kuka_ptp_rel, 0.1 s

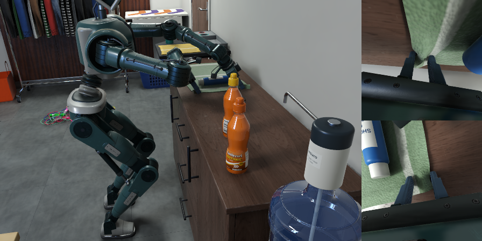R joints 77 34 -91 123 -133 86 91, 439 -77 817, 50 5 -86, 1 -100 -6, 36. L joints 93 -14 -121 41 85 -52 57, 664 -75 817, 57 -2 -82, 13 99 7, 27. Torso joints 290. Base. Camera 165 -1515 1374, 11 89 -44, 99 -15 -4

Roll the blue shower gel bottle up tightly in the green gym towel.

R: PTP_REL {A1 0.02, A2 -0.79, A3 -0.03, A4 -0.39, A5 0.00, A6 0.36, A7 0.14}
R: GRIP(25.8)
L: PTP_REL {A1 0.01, A2 0.44, A3 0.29, A4 0.14, A5 0.25, A6 -0.15, A7 -0.43}
L: GRIP(16.6)
